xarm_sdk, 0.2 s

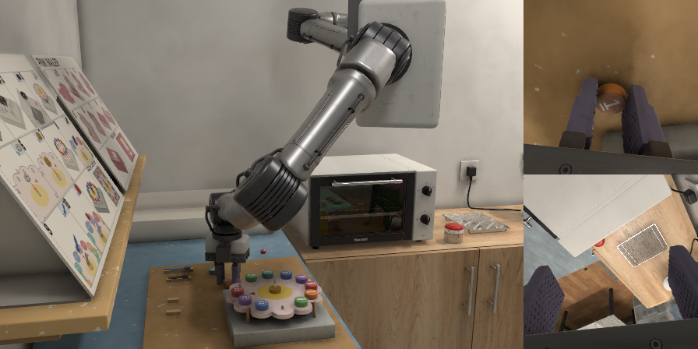R 48 -623 488, 0 0 -100, 0 -100 0, 94. L 367 231 39, 0 0 -100, -100 -9 0, 25. Base. Camera -22 1325 542, 26 -94 -21, -96 -27 -1
right.set_servo_cartesian([48.0, -622.8, 488.2, 180.0, 0.0, 0.0])
right.set_gripper_position(850)
left.set_servo_cartesian([366.8, 230.5, 39.4, 179.9, 0.1, -84.8])
left.set_gripper_position(228)
base.move(0.0, 0.0, 0.0)

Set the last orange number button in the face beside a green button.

right.set_servo_cartesian([47.9, -622.4, 488.0, 180.0, 0.0, 0.0])
left.set_servo_cartesian([360.2, 242.3, 57.4, 179.8, 0.2, -67.7])
left.set_gripper_position(145)
base.move(0.0, 0.1, 0.0)
